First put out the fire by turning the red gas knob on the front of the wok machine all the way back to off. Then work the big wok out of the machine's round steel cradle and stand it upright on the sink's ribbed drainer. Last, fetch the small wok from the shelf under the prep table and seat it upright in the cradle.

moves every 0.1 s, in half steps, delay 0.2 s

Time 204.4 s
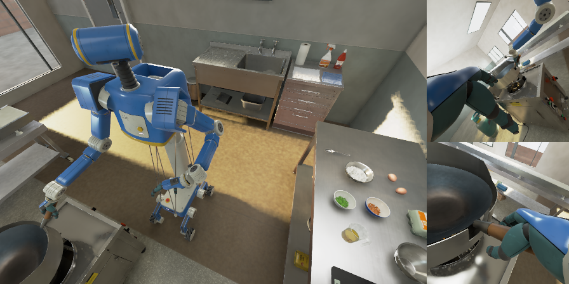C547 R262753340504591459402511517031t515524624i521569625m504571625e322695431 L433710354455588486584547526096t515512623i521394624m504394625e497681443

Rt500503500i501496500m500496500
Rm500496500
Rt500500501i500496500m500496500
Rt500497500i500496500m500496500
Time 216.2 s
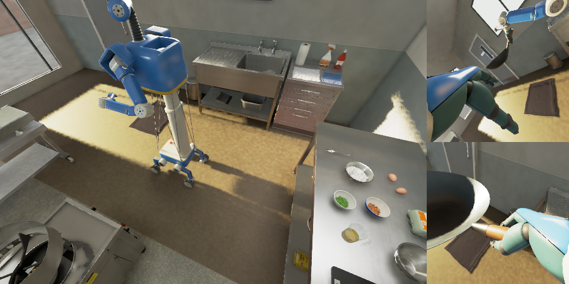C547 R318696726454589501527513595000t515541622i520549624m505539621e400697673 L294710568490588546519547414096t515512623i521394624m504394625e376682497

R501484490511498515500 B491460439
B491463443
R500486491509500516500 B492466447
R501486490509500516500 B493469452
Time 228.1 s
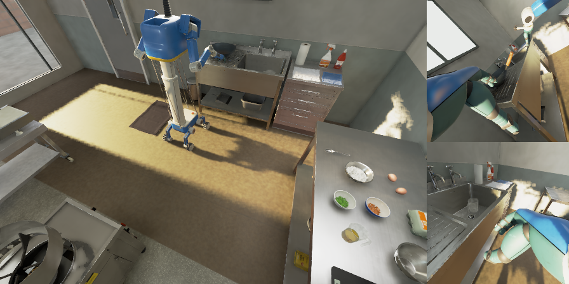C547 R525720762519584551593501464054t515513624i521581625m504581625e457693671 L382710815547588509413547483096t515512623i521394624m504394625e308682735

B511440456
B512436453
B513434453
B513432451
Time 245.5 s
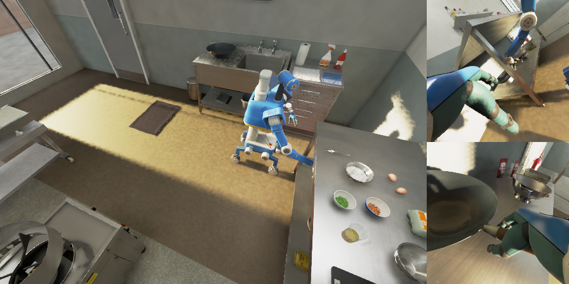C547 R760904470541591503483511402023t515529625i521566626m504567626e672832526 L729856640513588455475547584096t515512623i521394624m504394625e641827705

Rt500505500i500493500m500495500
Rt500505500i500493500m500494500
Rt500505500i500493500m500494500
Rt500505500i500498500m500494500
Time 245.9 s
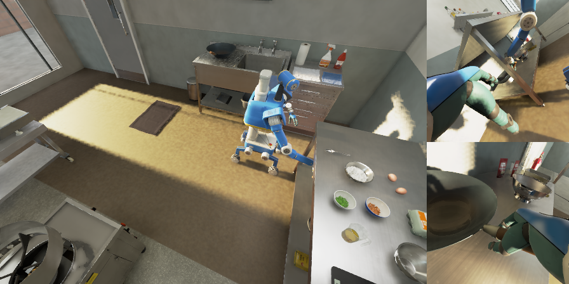C547 R760904470541591503483511402010t515534625i521558626m504561626e672832526 L729856640513588455475547584096t515512623i521394624m504394625e641827705

Rt500500499i500499499m500494500
Rt500503499i500496498m500497500
Rt501517494i499483494m500496497
Rt503531487i498475490m500492495
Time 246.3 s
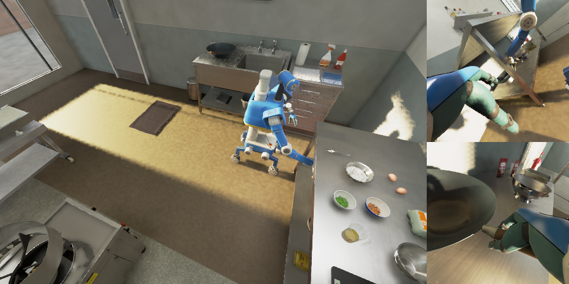C547 R760904470541591503483511402004t515536625i521557627m504554626e672832526 L729856640513588455475547584096t515512623i521394624m504394625e641827705

Rt505536481i497472487m501491494
R500494500500500500500t504534481i496469484m501492495
Rt505531482
Rt504529484
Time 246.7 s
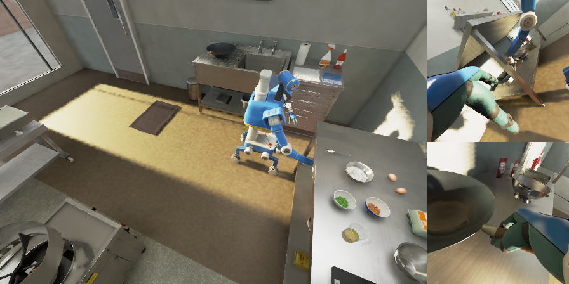C547 R760904470541591503483511402000t515545622i521554626m505548622e672832526 L729856640513588455475547584096t515512623i521394624m504394625e641827705

hold
hold
Rt503523488i497476487m499497498
Rt502517493i497480491m499499500
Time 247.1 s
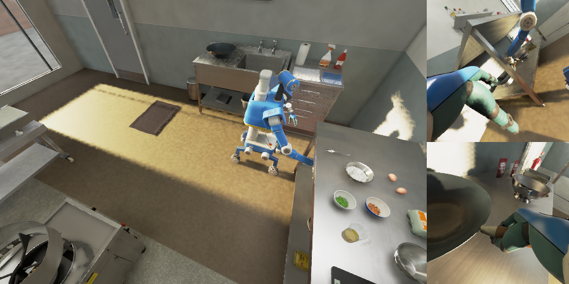C547 R760904470540591503483511402000t515545622i522552626m506548622e672831526 L729856640513588455475547584096t515512623i521394624m504394625e641827705

Rt501510497i498485494m499501501
R499494498t502510497
Rt502513495i497483493
Rt503518492i497480491m500498499
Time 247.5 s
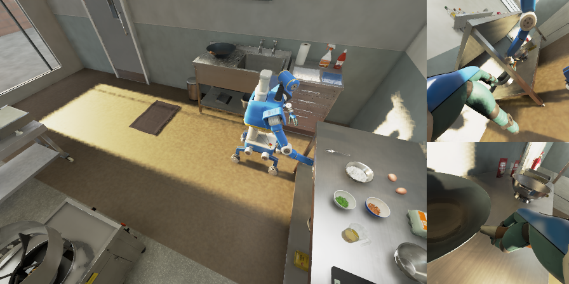C547 R760904470540591503483511402000t515544623i522553626m504549623e672831526 L729856640513588455475547584096t515512623i521394624m504394625e641827705

Rt503521490i496478489m500497498
Rt503524488i493477488m500496497 L498498501
Rt504525487i496476487m500496497
R498488501499500498500t504518492i498481491m501498499
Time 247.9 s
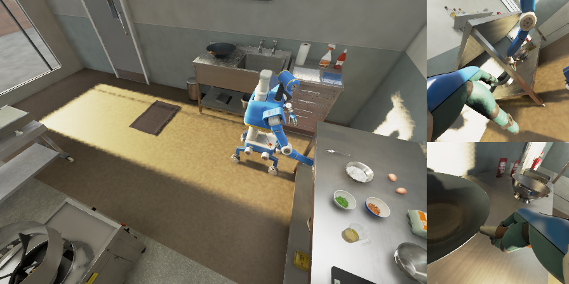C547 R761904470540592503483511402000t514545622i521551625m504548622e672831526 L729856640513588455475547584096t515512623i521394624m504394625e641827705

R498476501498500497500t504510496i498485493m501501500
R500460500497500495500t504510497i499486494m501501501e475510493
R500446500498500492500t504513495i498484493
R503434498496500489500t504518493i496482492m500498499
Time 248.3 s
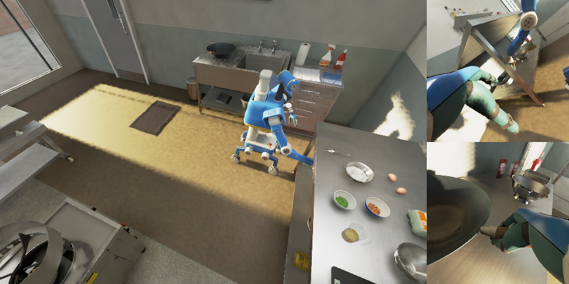C547 R760901470540592503483511402000t514544622i523551625m505549622e670832525 L729856640513588455474547584096t515512623i521394624m504394625e641827705

R503428498497500486500t504522490i494480490m500497498
R493426499497500486500t505526487i493479488m500495497
R480434505497502486500t508529485i495476487m500494497
R465440511t509532482i497474485m500493496
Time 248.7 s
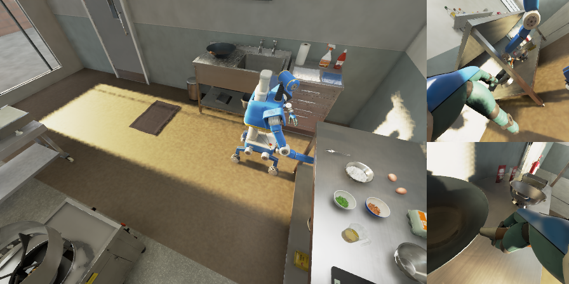C547 R760890470542591502483510402000t513544622i521550625m505549622e666834524 L729856640513588455474547584096t515512623i521394624m504394625e641827705

R444448518495500487500t508530483i497473485
R427452521496500489500i497472484
R419454523e407528513
R417454524e408522515
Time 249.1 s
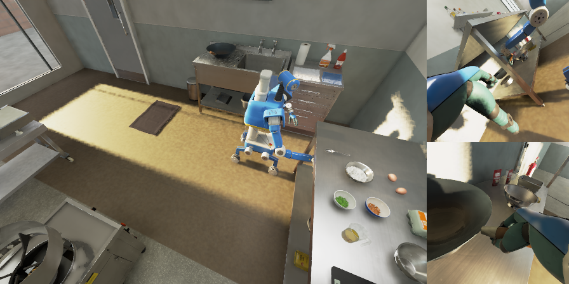C547 R750881473544590501483510402000t514545622i521550625m504548622e654839526 L729856640513588455474547584096t515512623i521394624m504394625e641827705

R418454525e409520517
R416454526496500489500e409516521
R418454525e412512522
R419450523e414506523
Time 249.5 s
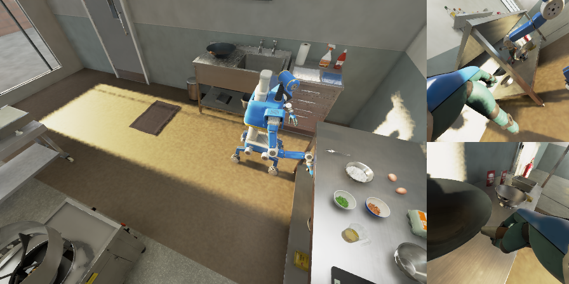C547 R735875477544590501482510402000t514545622i521550625m504548622e641842527 L729856640513588455474547584096t515512623i521394624m504394625e641827705

R423446522497502490500e422504521 L498498501
R429440521e429500517
R436432520e437496515
R441424517e444494511
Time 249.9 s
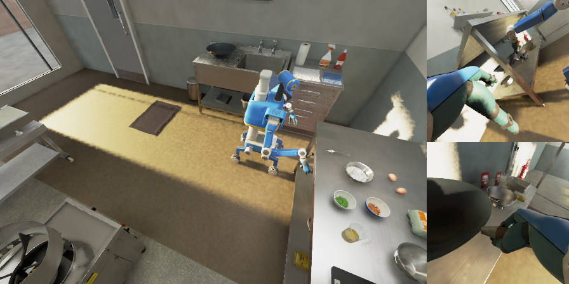C547 R718865482545589500481509402000t514545622i521550625m504548622e624843531 L729856640513588455474547584096t515512623i521394624m504394625e641827705

R447418516e455494505
R451414514e462494501
R454410512e473494497
R458416512e477494497
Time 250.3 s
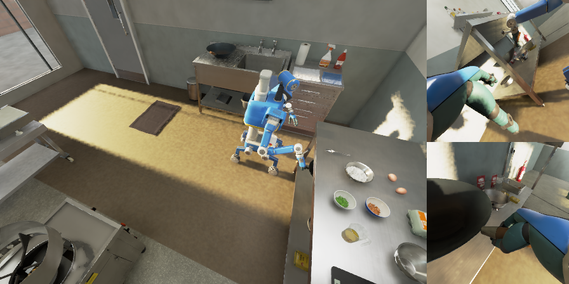C547 R707851485545589500481509402000t514545622i521550625m504548622e616842530 L729856640513588455474547584096t515512623i521394624m504394625e641827705

R465426511e482494496
R477446508e486496499
R490468503e489500504
Re491504508
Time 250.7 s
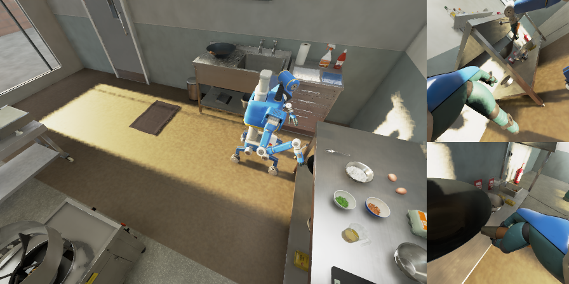C547 R700839487545589500482509402000t514545621i521550625m504548622e615840528 L729856640513588455475547584096t515512623i521394624m504394625e641827705

hold
Rt509529484i497472483
hold
R498490501498500488500
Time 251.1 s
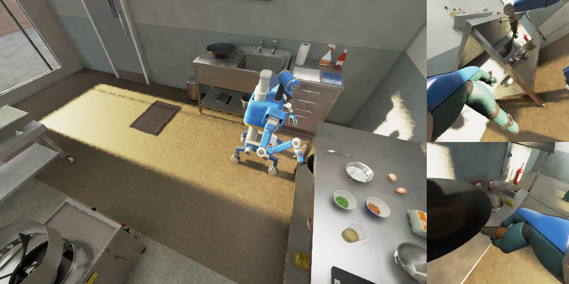C547 R699838487545589500482509402000t514545622i521550625m504548622e615840527 L729856640513588455474547584096t515512623i521394624m504394625e641827705

B498500500
R497490502495500487500 B492500500
R497490504 B482500500
B473500500
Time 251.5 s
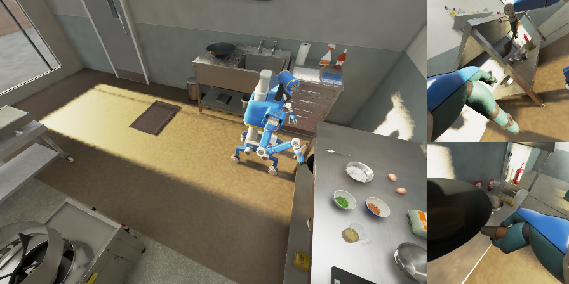C547 R698838487546589500482510402000t514545622i521550625m504548622e613840528 L728856640513588455474547585096t515512623i521394624m504394625e640827706

B464500500
R498490501496500489500 B457499500
R497492502 B449499500
R497490502498500488500 B444499500
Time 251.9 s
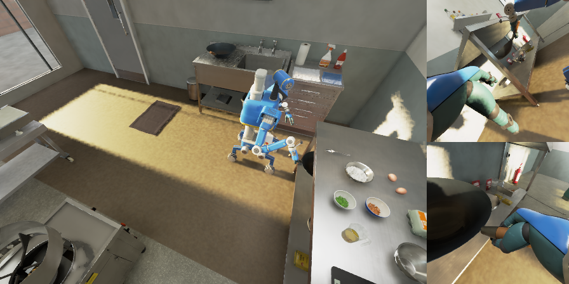C547 R687838492547588499482509402000t514545622i521550625m504548622e604840532 L716856645513588455474547585096t515512623i521394624m504394625e631827709

B439499500
R498490501496500489500 B435499500
B434500500
B431500500
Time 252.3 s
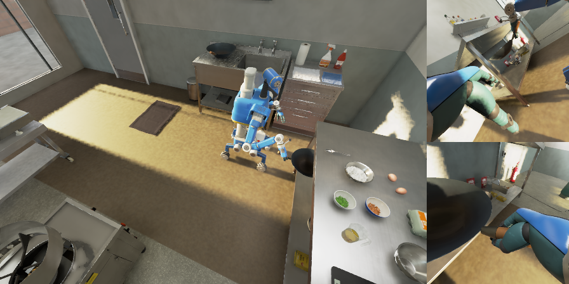C547 R660838503548588499482509402000t514545622i521550625m504548622e574841545 L689856656513588455475547584096t515512623i521394624m504394625e602827721

B432499500
R499490503 B434499500
B437499500
B440500500
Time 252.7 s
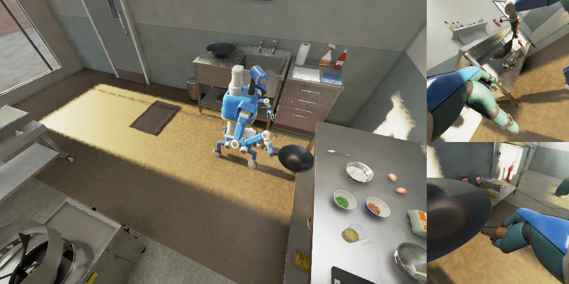C547 R632838515549587499482509402000t514545622i521550625m504548622e546841557 L661856667513588455475547584096t515512623i521394624m504394625e574827733

B445500500
B452499500
B460499500
Rt510529484i497472483 B468500500
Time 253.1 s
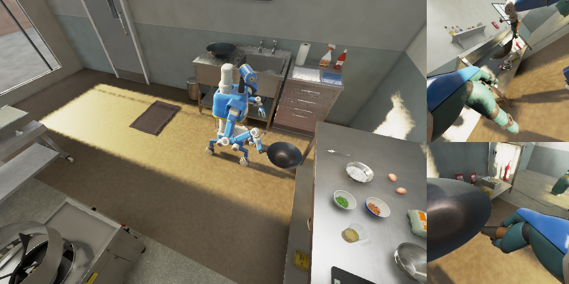C547 R610838524549587499482509402000t514545622i521550625m504548622e524841566 L639856677513588455475547584096t515512623i521394624m504394625e551827742

B476500500
B485500500
B494500500
hold
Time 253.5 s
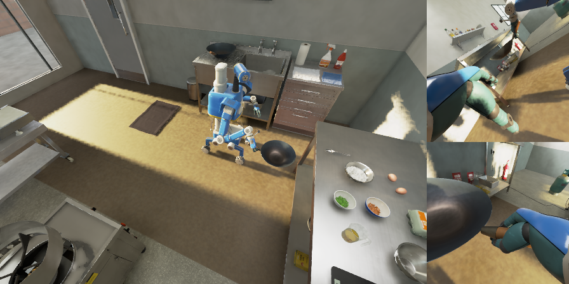C547 R599838529549587499482509402000t514545622i521550625m504548622e513841571 L628856681514588455475547584096t515512623i521394624m504394625e541827747

hold
hold
hold
R497488502 L498496501
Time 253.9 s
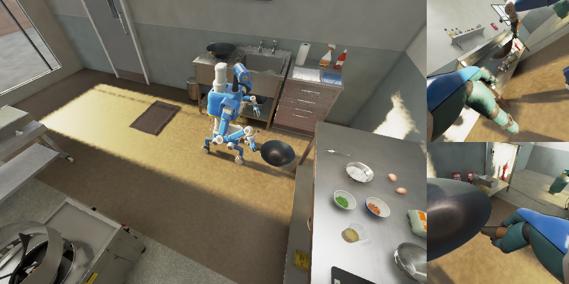C547 R600838528548587499482509402000t514545622i521550625m504548622e513841571 L629856681513588455474547584096t515512623i521394624m504394625e541827747

R498482501e502490499 L498488501e500492500
R498472501e502480499 L499478503e500480500
R499462503e501470502 L499468503e500468500
R497452504e502464503 L499458503e500462500
R497446504e504464503 L498454501e500462500
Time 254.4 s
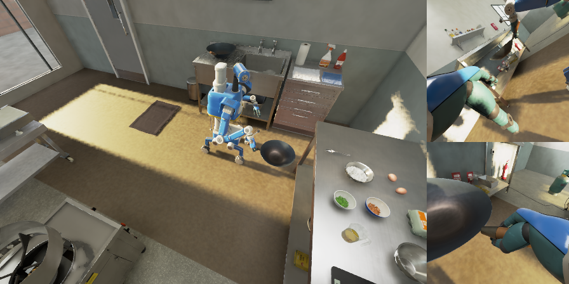C547 R600836528548588499482509402000t514545622i521550625m504548622e514838569 L629853681513588455475547584096t515512623i521394624m504394625e541824747

R497452502e503466505 L498460501e501462497
R497458502e499466507 L499464503e499464498
R497460502e499466507 L499466503e499464498
R498460501e499466507 L498466501e501464497
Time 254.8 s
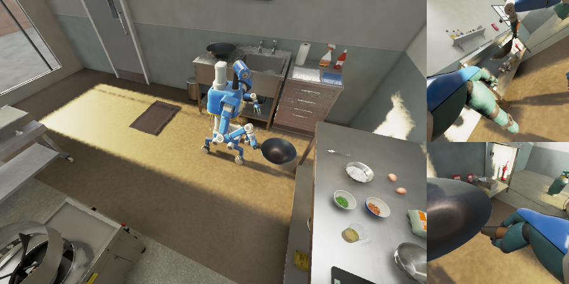C547 R600827528548588499482509402000t514545622i521550625m504548622e515831569 L628845681513588455474547584096t515512623i521394624m504394625e541818747

R499462503e499466510 L498468501e501466497
R497460504t511529484i497471483e499466510 L500466500e501466497
R497460502e498466508 L501466502e501464497
R497460502e498466508 L499466503e500464496
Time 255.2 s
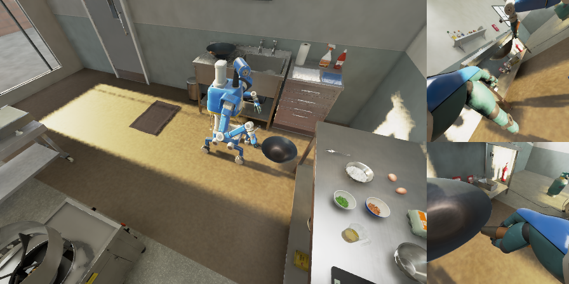C547 R600821528548588499482509402000t514545622i521550625m504548622e515825569 L628839681513588455474547585096t515512623i521394624m504394625e541811748

R497460502e498466508 L499468503e499464498
R497460504e498466508 L498468501e499464498
R497460504e499466507 L498466501e501462497
R497460504e499466507 L498464501e500462496
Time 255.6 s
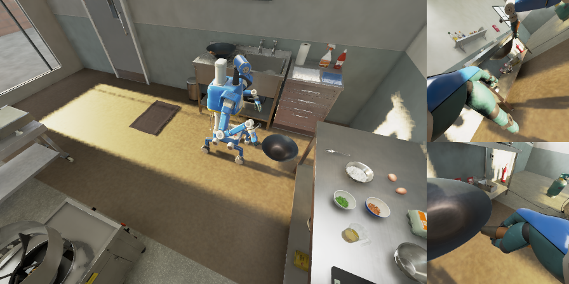C547 R600815528548588499482509402000t514545622i521550625m504547621e515818569 L629832681513588455474547584096t515512623i521394624m504394625e541805748

R497460502e499466507 L499464503e500464496
R497460502e499466507 L499466503e499464498
R497462502e498468508 L499470503e500464496
R497462502e499466510 L498468501e499464498
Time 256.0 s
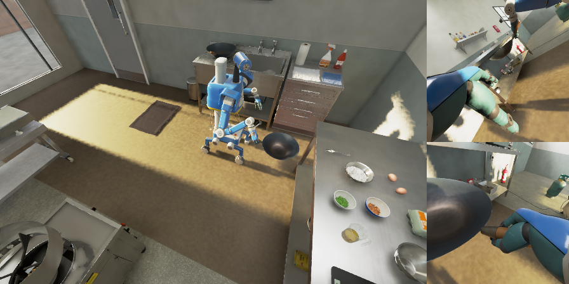C547 R600808528548588499482509402000t514545622i521550625m504547621e515812569 L629826681513588455474547584096t515512623i521394624m504394625e541799748

R497460502e499466510 L498466501e499464498
R497460502e499466507 L498466501e500462496
R497460504e498464508 L497466504e500464496
R497458504e499466507 L499464503e499464498
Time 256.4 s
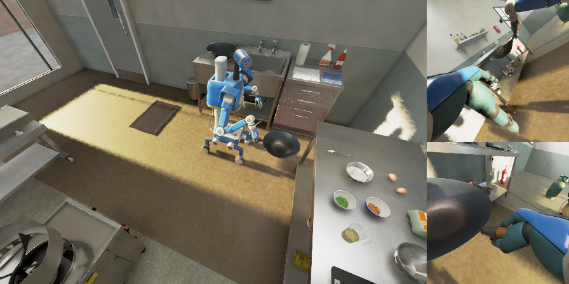C547 R600802528548588499482509402000t514545622i521550625m504547621e515806569 L629820681513588455474547584096t515512623i521394624m504394625e541792748

R497458504t511528485i497470482e501466506 L499464503e500464500
R498458501e499468507 L498466501e499466498
R497462502e498466508 L498468501e498466497
R497460502e499466507 L498468501e499464498
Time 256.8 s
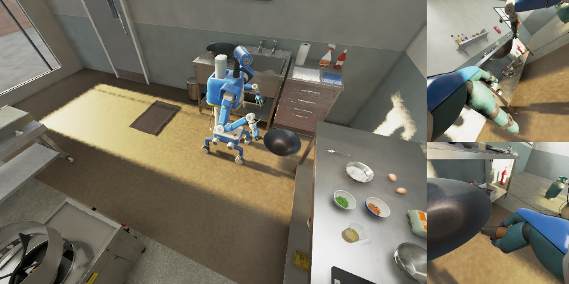C547 R600796528548588499482509402000t514545622i521550625m504547621e515799569 L629813681513588455474547584096t515512623i521394624m504394625e541786748

R497462504e498466508 L499468503e499464498
R497458504e499466507 L497466504e499464498
R497460504e498466508 L497466504e498466497
R497460502e498468508 L499466503e501466497
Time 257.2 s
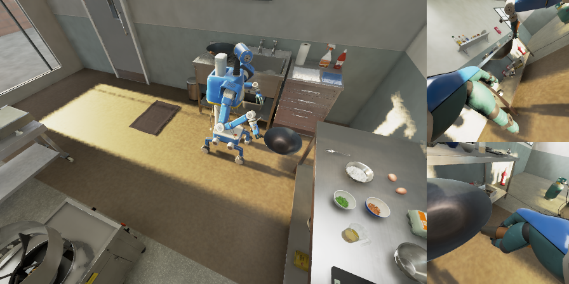C547 R600790528548588499482509402000t514545622i521550625m504547621e515793569 L629807681513588455474547584096t515512623i521394624m504394625e541780748

R497462502e499468510 L499468503e501466497
R497462502e499468510 L499468503e501466497
R497462504e498466508 L498468501e499464498
R497464504e496466509 L498470501e498464497
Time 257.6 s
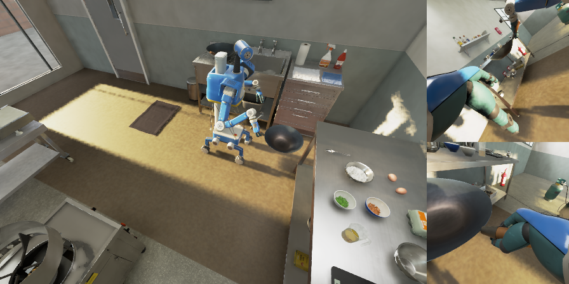C547 R600784528548588499482509402000t514545622i521550625m504547621e515789569 L629802681513588455474547584096t515512623i521394624m504394625e541775748

R497472504e492466514 L498478501e499466494
R497482502e491478517 L497488504e499478494
Re493490513 Le498490497
R495492503
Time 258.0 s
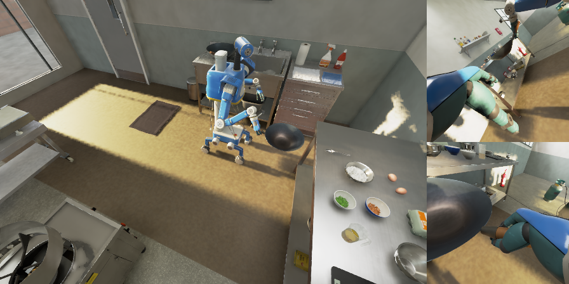C547 R600779528548588499482509402000t514545622i521550625m504547621e514782569 L629796681513588455475547584096t515512623i521394624m504394625e541769747

Ri497469481
hold
hold
R499486503e504496503 L499494503e499494498
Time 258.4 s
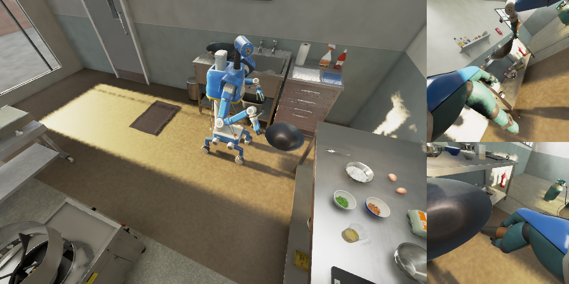C547 R599779528548588499482509402000t514545622i521550625m504547621e513781570 L629796681513588455474547584096t515512623i521394624m504394625e541768747

R499480503e504488503 L498488501e499488498
R497472504e500478504 L498478501e499478498
R495462503e499470507 L499468503e500468500
R495452503e503466505 L497458504e502462499
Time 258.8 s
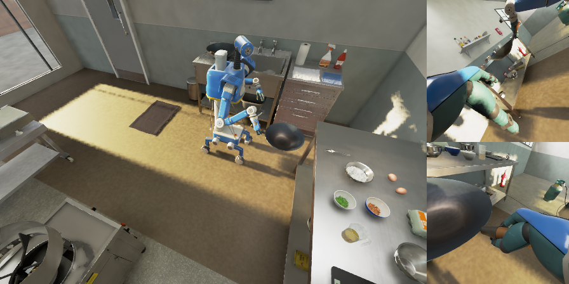C547 R600777528548588499482509402000t514545622i521550625m504547621e514780569 L629795681513588455474547584096t515512623i521394624m504394625e541767747

R497446502e506464503 L497454504e501462502
R497452504e505466504 L499458503e500462500
R497458504e501466506 L499464503e501466497
R497462504e498466508 L498468501e500466496
